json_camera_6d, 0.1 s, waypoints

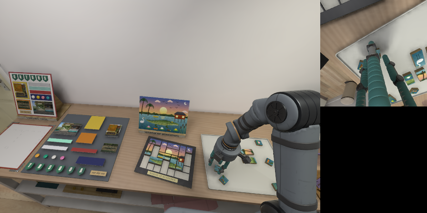R 296 311 751, 0 74 67, -14 -66 73, 49. Base. Camera 776, 0 -74 -67
{"arm": {"position": [0.296, 0.311, 0.751], "rotation": [-0.990, 0.094, -0.102, -0.139, -0.664, 0.735], "gripper": 0.049}, "base": [0.000, 0.000, 0.000]}

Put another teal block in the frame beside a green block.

{"arm": {"position": [0.295, 0.315, 0.758], "rotation": [-0.990, 0.095, -0.101, -0.139, -0.664, 0.735], "gripper": 0.049}, "base": [0.000, 0.000, 0.001]}
